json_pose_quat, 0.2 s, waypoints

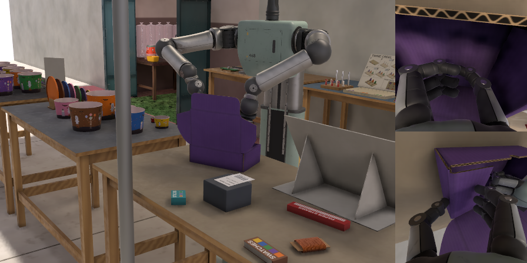R 569 -20 90, 32 47 -83, -26 88 40, 48, tips 0 -33 145, 23 34 147, 0 32 146, -23 32 146. L 575 143 18, 19 -11 -98, -9 99 -13, 0, tips 0 -2 143, 23 -11 109, 0 -12 108, -23 -11 108. Base. Camera 2153 1113 625, -78 -58 -25, -60 80 1
{"right": {"position": [0.569, -0.020, 0.090], "rotation": [0.189, -0.091, 0.951, 0.227], "gripper": 0.048, "thumb": [0.000, -0.033, 0.145], "index": [0.023, 0.034, 0.147], "middle": [0.000, 0.032, 0.146], "ring": [-0.023, 0.032, 0.146]}, "left": {"position": [0.575, 0.143, 0.018], "rotation": [0.093, -0.051, 0.993, -0.059], "gripper": 0.000, "thumb": [0.000, -0.002, 0.143], "index": [0.023, -0.011, 0.109], "middle": [0.000, -0.012, 0.108], "ring": [-0.023, -0.011, 0.108]}, "base": [0.000, 0.000, 0.000]}

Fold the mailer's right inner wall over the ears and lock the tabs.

{"right": {"position": [0.572, -0.016, 0.082], "rotation": [0.212, -0.077, 0.963, 0.147]}, "left": {"position": [0.572, 0.149, 0.005], "rotation": [0.090, -0.051, 0.993, -0.050], "gripper": 0.020, "thumb": [0.000, 0.026, 0.154], "middle": [0.000, -0.012, 0.109]}}
